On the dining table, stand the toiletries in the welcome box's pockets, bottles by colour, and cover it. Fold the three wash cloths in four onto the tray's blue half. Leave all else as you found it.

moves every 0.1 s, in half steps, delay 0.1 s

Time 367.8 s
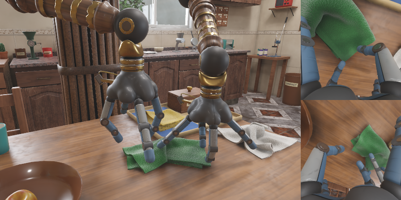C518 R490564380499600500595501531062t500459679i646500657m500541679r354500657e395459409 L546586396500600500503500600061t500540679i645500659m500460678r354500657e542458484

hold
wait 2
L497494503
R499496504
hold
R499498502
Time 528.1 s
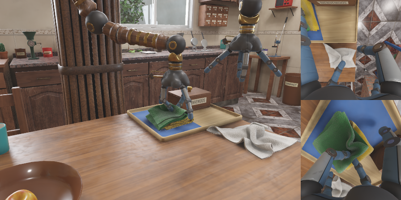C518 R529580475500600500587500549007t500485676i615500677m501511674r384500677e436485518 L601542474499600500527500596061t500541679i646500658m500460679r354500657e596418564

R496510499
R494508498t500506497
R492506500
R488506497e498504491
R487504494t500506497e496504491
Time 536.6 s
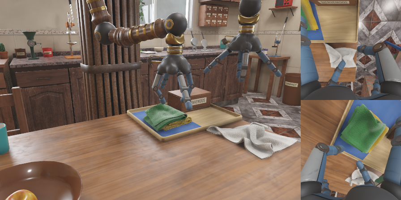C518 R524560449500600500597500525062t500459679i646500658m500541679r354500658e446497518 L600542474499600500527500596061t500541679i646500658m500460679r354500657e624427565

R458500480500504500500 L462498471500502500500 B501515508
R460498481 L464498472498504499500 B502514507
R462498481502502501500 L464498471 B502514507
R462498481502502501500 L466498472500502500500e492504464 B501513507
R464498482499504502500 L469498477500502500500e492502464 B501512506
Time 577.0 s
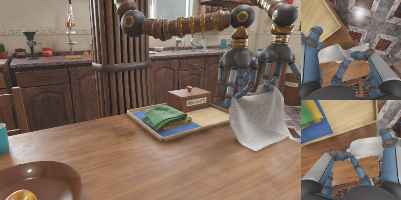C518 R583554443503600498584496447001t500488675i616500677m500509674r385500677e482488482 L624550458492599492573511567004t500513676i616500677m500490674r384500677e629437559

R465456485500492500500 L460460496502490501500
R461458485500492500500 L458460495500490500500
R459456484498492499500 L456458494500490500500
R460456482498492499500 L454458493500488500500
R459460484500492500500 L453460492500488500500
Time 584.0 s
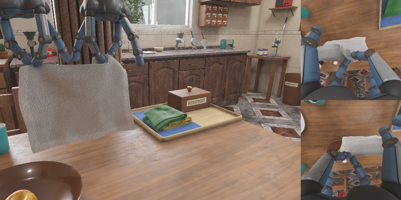C518 R429514379511599496594488467001t500488675i616500677m499509674r385500677e358489452 L469514400494599490547512587004t500513676i616500677m501490674r384500677e553432472

hold
hold
hold
hold
hold
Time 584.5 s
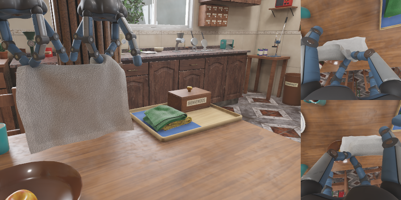C518 R428514378511599497594488467001t500488675i616500677m499509674r385500677e358489452 L468514400495599490548511587004t500513676i616500677m501490674r384500677e552432472

hold
hold
hold
hold
hold
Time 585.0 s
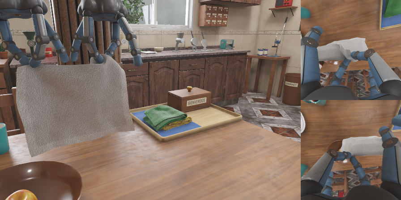C518 R428514378511599497594488467001t500488675i616500677m499509674r385500677e358489452 L468514400495599490548511587004t500513676i616500677m501490674r384500677e552432472

hold
hold
hold
hold
hold
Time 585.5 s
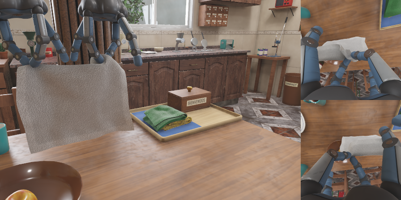C518 R428514378511599497594488467001t500488675i616500677m499509674r385500677e358489452 L468514400495599490548511587004t500513676i616500677m501490674r384500677e552432472

hold
hold
hold
R499504504e493496494 L499504504
R499510504e486494492 L499510504
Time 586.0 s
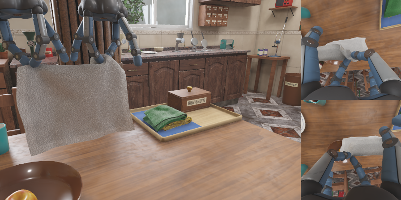C518 R428514378511599497594488467001t500488675i616500677m499509674r385500677e358489452 L468514400495599490548511587004t500513676i616500677m501490674r384500677e552432472

R499518504e479492492 L500520506
R500526506e472490495 L500528508
R497534510498498499500e471490501 L497536512
R495540511e480498511 L496540515498498501500
R495542513501498498500 L493542517
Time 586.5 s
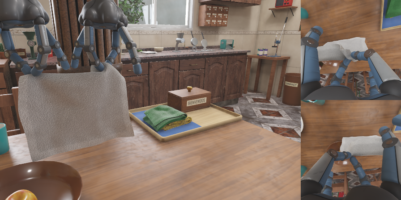C518 R428521379511599496594488467001t500488675i616500677m499509674r385500677e352487452 L467521401495599490548511587004t500513676i616500677m501490674r384500677e551435473

R496544514 L493544517
R494546515498498499500 L493546519
R493546519 L492548521
R491546520 L490550524498500501500e491524510
R488548524 L489548526
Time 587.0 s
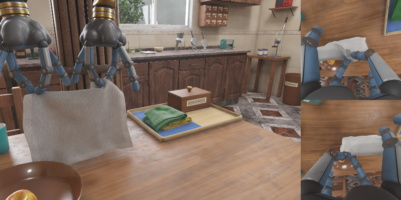C518 R426534382512599496594487469001t500488675i616500677m499509674r384500677e351491462 L465534405494599489547512588004t500513676i616500677m501490674r384500677e549443477

R487548526e483502526 L486548529
R487546527e457488507 L484548531
R484546529501500498500e443480495 L484544531
R484544529e446478494 L484542531
R484540529e451476491 L486540531498500499500
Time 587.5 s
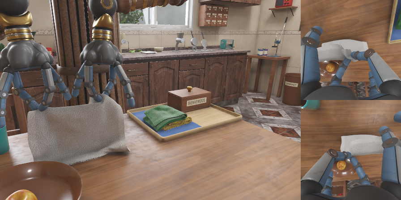C518 R423548389513599495594486469001t500488675i616500677m499509674r384500677e342490468 L461548413494599488547513587004t500513676i616500677m501490674r384500677e546450480

R486538529e454474488 L485540533
R486536531e454474488 L485538535498500501500
R484536531e454472486 L482538537
R484534531501500498500e457470484 L483534535
R483532533e458470485 L480534536
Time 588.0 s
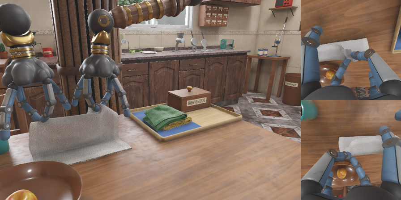C518 R418560397513599495594486469001t500488675i616500677m499509674r385500677e326481465 L456561422493599487547515587004t500513676i616500677m501490674r384500677e543458485

R483532533e461470484 L480532536
R484530531501500498500e466468481 L482530537
R484526531e468468479 L485526535498500501500
R484524531e471468476 L485524533
R486522531e474468474 L483524535
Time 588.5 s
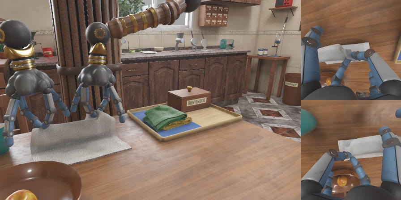C518 R414568404514599495594485469001t500488675i616500677m499509674r385500677e318474462 L451569430493599486547515587004t500513676i616500677m501490674r384500677e541463488

R484518531e474468474 L483520535
R484516531501500498500e476468473 L480518536
R484516531e478468474 L480516536
R486514531e483468471 L483514533
R487514527e487472472 L486514531498500501500
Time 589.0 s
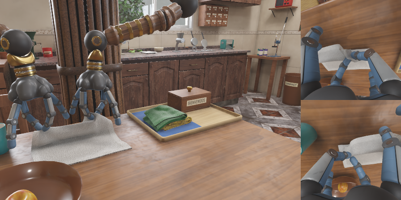C518 R409574412515599495594484468001t500488675i616500677m499509674r384500677e310465455 L446575439493599486547516587004t500513676i616500677m501489674r384500677e538468492

R488514522e491484485 L487516526
R491516518499498498500e496496501 L491516520
R494518515 L493518517
R495520511500500500500 L495520513
R497520510 L497520510
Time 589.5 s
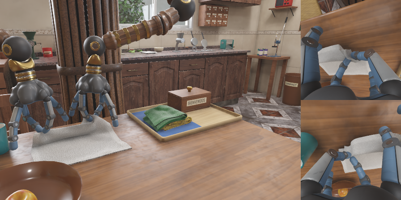C518 R406579418516599494594483469001t500488675i616500677m499509674r384500677e308461453 L442579445492599485547517587004t500513676i616500677m501489674r384500677e536471495

R498520508 L500520508
R498518506 L498520506
R499516504 L498516506
R501512502 L499512504
R501506502 L499508502
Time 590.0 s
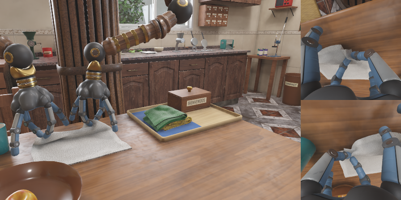C518 R405585419516599495594483469001t500488675i616500677m499509674r384500677e309463454 L442585447492599485547517587004t500513676i616500677m501489674r384500677e534474497

R499502502 L501502502
hold
hold
hold
R501500502 L499502502500504500500
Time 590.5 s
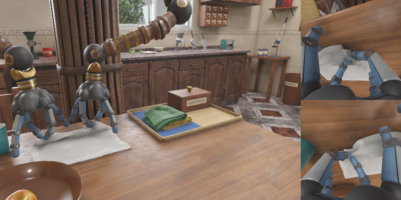C518 R405586419516599495594483469001t500488675i616500677m499509674r384500677e310464454 L442586447492599485547517587004t500513676i616500677m501489674r384500677e534474497

R501504502 L499504502500510500500
R501506502 L499506502500514500500
R501506502499500502500 L499506504500516500500
R501508502 L499506504500516500500
R501508502501498502500 L501506502500514500500e497488481
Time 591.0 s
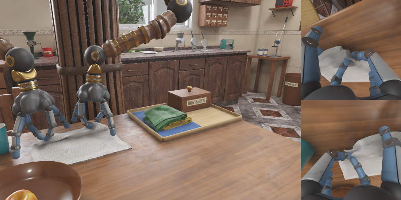C518 R406588419515599495594484469001t500488675i616500677m499509674r384500677e311464454 L441588447491599486556517581004t500513676i616500677m501489674r384500677e533473495

R499506502t500502499i508500496m501497498r492500496 L501504502t500497498i508500497m499504497r492500496
R499506502t500496502i521500488m501505503r483500491 L501502502t500503501i517500491m499496501r480500489
R498504506499502502500t500487504i521500487m501515505r475500484 L500500506t500509503i522500487m499489504r478500487
R498502508t500490504i516500489m501512505r483500489 L498498508i517500489m499489504r480500487
R497502510t500483504i512500490m500518504r486500490 L497498512501498498500t500509502i514500489m500488504r486500489
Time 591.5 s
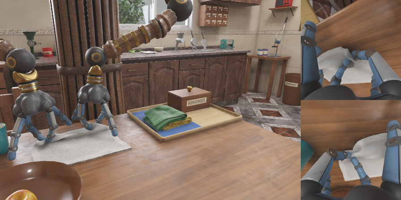C518 R405589419514599495594486469011t500485675i635500667m500516677r366500666e312465453 L441589448490599487560517578015t500518678i634500667m500484676r365500666e533471493

R495502511t500487504i510500492m500506501 L497498512t500504501i509500492m500494502
R493502511500502500500t500483503m500507500r494500495 L497498512t500504500m500495501
R495500511t500489503m500502500 L498498514502498501500
R495500513t500484502m500507500 L498498514t500503500m500497500
R496500514501502502500t500488502m500504500 L497498512
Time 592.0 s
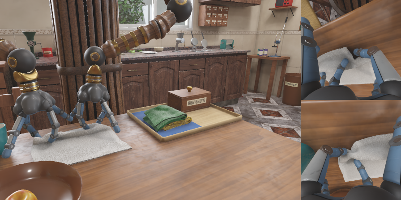C518 R404589422513599495594486468038t500470678i646500657m500528679r355500658e311465455 L440589451491599488558515580032t500526679i641500662m500474679r354500657e533472494

R496500514t500485502m500507500 L497498512t500503500m500497500
R497500512 L498500514500498500500
R495500511t500489501m500506500 L499500512t500503500m500497500
R493502511t500490501m500505500e497492489 L497498512
R493502511500502500500t500491501m500505500e497492489 L497496512t500503500m500497500
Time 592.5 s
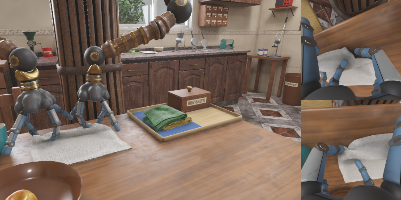C518 R403588424512599496594487468060t500457679i646500657m500536679r354500657e310465456 L440589453491599488558515580039t500530679i641500662m500471679r354500657e533473495

R495500511t500491501m500506500 L496498514500498500500
R496500514 L498498514t500503500m500497500
R496500514500500500500t500492501m500506500 L498498514m500497500
R496500514499502502500t500494501 L497498512500498500500t500503500m500497500
R497502512t500493501m500505500 L497500512m500497500
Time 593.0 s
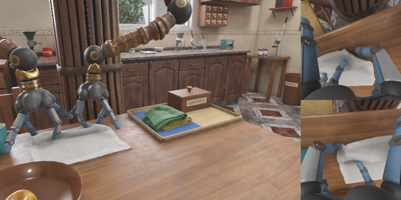C518 R402588427511599496594488467075t500449679i646500657m500544679r354500657e309464455 L439588456491599488557515581046t500533679i641500662m500467679r354500657e534474496

R497500512t500495501m500504500e500494494 L499498512t500503500m500497500
R495500511t500494501m500505500e498490485 L499498512
R495502511502502501500e497496497 L497498512501498498500t500503500m500497500
R497500512t500494500m500505500e496504514 L496498514
R495500513e496512532 L498498514t500503500m500497500
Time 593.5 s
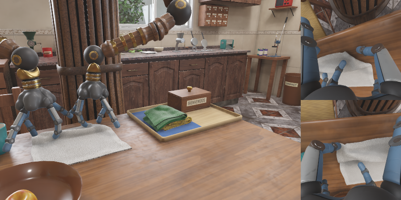C518 R401588429510599496593490465086t500444679i646500657m500550679r354500657e308463455 L438588459492599488556514582055t500538679i641500662m500463679r354500657e533475498

R495500513t500494500m500505500e496520547 L499500512500498500500m500497500
R497500512m500504500e500526562 L499498512t500502500m500497500
R497498510500502500500e504528565 L499498512
R498496508t500498501e501514535 L504494507t500501500
R501490504t500499501e496498499 L510490503
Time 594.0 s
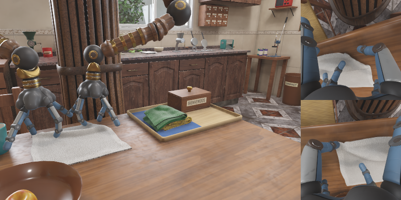C518 R400588431510599497593490465096t500440679i646500657m500555679r354500657e308468468 L437588462492599488555514582061t500540679i641500662m500460679r354500657e533475499

R501482502t500501501e492486481 L519482499500496500500
R500476500t500502500m500497500e491480473 L527476501502492501500
R500470500t500508499m500491500e487472462 L535470501502488501500
R502464501t500513499m500488500e488466449 L539466500502486501500
R502464499t500513500m500488500e492462444 L544464497502484501500
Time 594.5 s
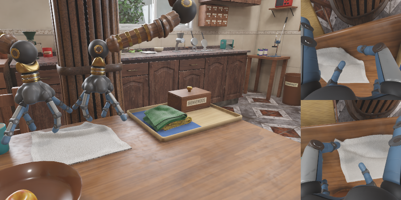C518 R400582431510599496593490464087t500444679i646500657m500551679r354500657e306464463 L444582462493599488549514586061t500541679i641500662m500459679r354500657e540473500

R505466495t500512500m500495500e496464445 L547466496502482501500
R506470493t500505500m500496500e498474460 L547470494502480501500
R504474491m500498499 L544474489502480501500
R504480491t500503499i498500501m500492498r502500502 L537482485504480501500
R507486489t500502500i500499500m500499500r500500501 L532488481504478499500
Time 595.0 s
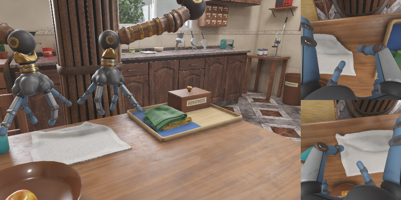C518 R401574429510599496593490464065t500457679i646500657m500542679r354500657e304456452 L457574459494599489532512594061t500541679i641500662m500459679r354500657e550469506

R507492487t500504499i499500500m500495499r501500501 L525494476502478499500e501502502
R507498487t500501500i501500499m500502501r500500499 L516498471502478501500
R508500486 L509500467502476501500
R508498486t500499501m500503501r496500496 L503500466502476501500
R508498486r495500496 L497498464502476501500
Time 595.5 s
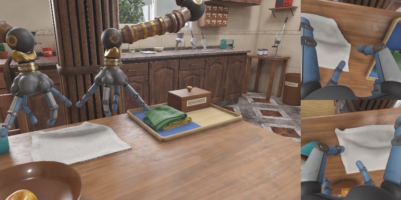C518 R403573424510599497593490465060t500460678i646500658m500539679r359500662e305456449 L462573450496600491510509599061t500541679i641500662m500459679r354500657e550470508

R508498486 L493498465502476501500
R508498484r496500496 L490498468502476501500
R508498484r499500499 L490498468502474501500
R508500486499502502500 L492500475502476501500
R508500486499506502500 L492500481502476501500e477510494
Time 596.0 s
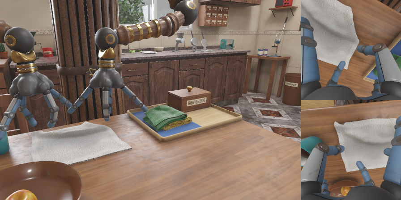C518 R405573420510599497593490464062t500459679i646500657m500541679r354500657e307456446 L459573441497600494486506599061t500541679i641500662m500459679r354500657e542475507

R510500486500512500500 L497502487500476500500
R510502486501518502500 L498502493500476500500
R508504486503522503500 L498504499502478501500
R507504487503522503500 L500504500502478501500
R507506487503524503500 L499506502502478501500
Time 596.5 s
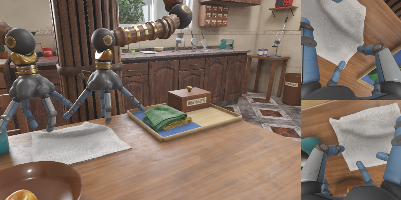C518 R407574415507600498587493450062t500459679i646500657m500541679r354500658e311460447 L458574438498600496464503593061t500541679i641500662m500459679r354500657e536479508

R507506489503526503500 L501506502502480501500
R506506491503526503500 L501506502502480501500
R506504491501524504500 L501506502500482500500
R506504493501522504500 L501504502500482500500e491506504
R503504495503522503500 L499504504502484501500
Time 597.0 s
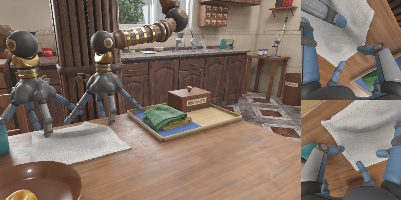C518 R408576412504600500572497431062t500459679i646500657m500541679r354500658e316467450 L458576438498600497447501585061t500541679i641500662m500459679r354500657e532482511

R502502499503520503500 L499502502502486501500
R502500499501516502500 L499502502502486501500
L501500502
R501498502500502500500
hold
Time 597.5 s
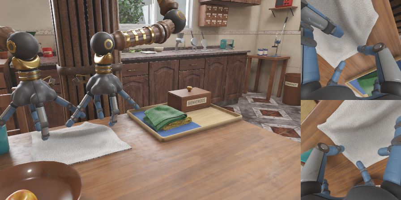C518 R409576411502600502562500422062t500459679i646500657m500541679r354500658e319470452 L458576438498600499438500578061t500541679i641500662m500459679r354500657e530484512

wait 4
L499498502
hold
L499500502
hold
hold
R499504504 L499504502
R497512503 L498510501
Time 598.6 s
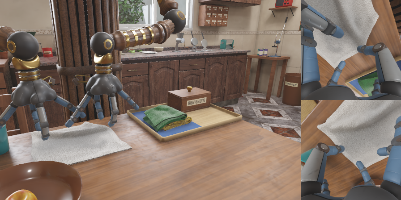C518 R409576411502600502562500422062t500459679i646500657m500541679r354500658e319470452 L458577438498600499438500578061t500541679i641500662m500459679r354500657e530484512

R496520501 L496518501
R494524500 L496524499498500499500
R496526501 L496528499
R496526501 L496526501
R498524501 L498524501e492500492
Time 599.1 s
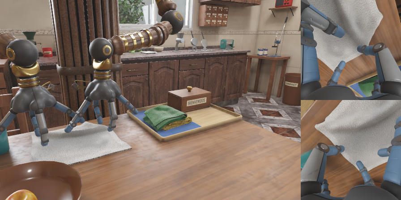C518 R407582411502600502562500422062t500459679i646500657m500541679r354500658e320471453 L457582437498600498438500578061t500541679i641500662m500459679r354500657e527485512

R499520502 L499520502
R499514504 L499514502
R499508504 L499510502
R499504502
R499502502 L499502502
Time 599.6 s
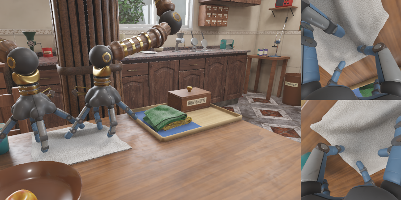C518 R407588411502600502562500421062t500459679i646500657m500541679r354500658e321473453 L456588437498600498438500578061t500541679i641500662m500459679r354500657e525485511

L501500502
hold
R501498502
hold
Rt500503500m500498500 Lt500498500m500502500
R499502502t500504498i499500501m500495498r501500501 L499504502t500497499i504500496m500505498r501500501
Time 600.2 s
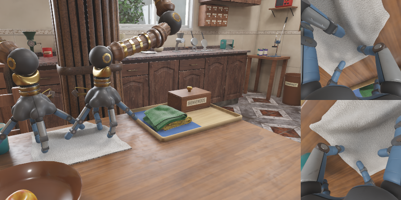C518 R407588411502600502562500422062t500459679i646500657m500541679r354500658e322473453 L456588437498600498438500578061t500541679i641500662m500459679r354500657e525486511

R499506502t500502500i501500500m500498500r500500499 L499508502t500498500i505500495m500502500r500499500
R501506502r500500499 L501512502t500497499i504500496m500506498r502500501
R501504502r499500499 L501512502t500500501i506500495m500499501r500500499
L501510502t500497499i505500496m500504499r501500501
L501508502t500495498i501500499m500507497r504500503
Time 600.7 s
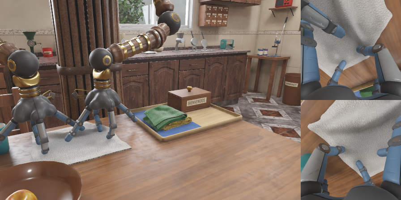C518 R407590411502600502562500422056t500462679i645500658m500538679r354500657e322473453 L456590437498600498438500578053t500537678i642500661m500464678r355500658e524486511

L501506502t500494498i494500505m500509497r507500505
R499502502t500499500 L501504502t500496499i492500507m500506498r508500506
Lt500499500i492500506m500502500r508500506
Lt500501501i493500505m500498501r506500505
Lt500502502i498500502m500497502r506500504
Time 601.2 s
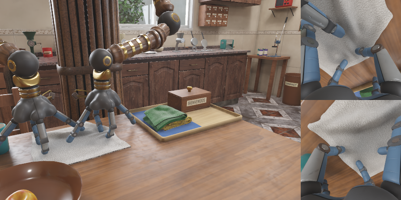C518 R407590411502600502562500422056t500462679i645500658m500538679r354500657e322473453 L456590437498600498438500578041t500532676i631500669m500471675r365500666e524486511

Lt500503502i504500497m500496502r505500503
Li508500494m500496502r502500502
Li507500495m500496502r497500499
Lm500496502r495500497
Ri501500499m500499500 Lt500503502i502500498r495500497
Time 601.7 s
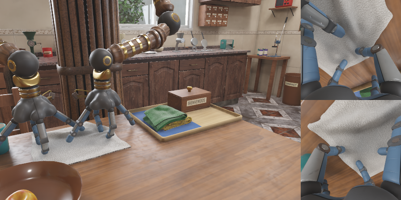C518 R407590411502600502562500422056t500462679i645500658m500538679r354500657e322473453 L456590437498600498438500578043t500532677i638500664m500469676r367500668e524486511

Rt500503499i499500500m500495498r503500503 Lt500504502i504500497m500496502r494500495
R501502502t500507498i495500504m500490497r507500506 Lm500495502r491500493
Ri492500507m500490497r507500506 L501506504m500495502r491500493
Rt500505498i492500506r508500506 Lt500505502i505500496m500494502
R499500502t500503499i494500504r508500506 L501504502t500506503i505500496m500493503
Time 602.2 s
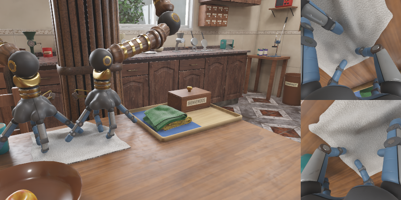C518 R407590411502600502562500422042t500468677i636500666m500529676r360500662e323474453 L456590437498600498438500578044t500532677i640500663m500468677r355500659e524486511

R499502502t500501500m500500501r508500506 Lt500507503i505500496m500493503
Rt500499501i496500502m500502501r508500505 L501504504t500507503m500493503r498500498
Rt500498502m500503502r506500504 Lt500507503i503500497m500492503r498500498
Ri499500500m500504502r502500501 Lt500507503m500492503
R499502502t500500501i502500498m500500501r498500499 Lt500503502i501500499m500497502
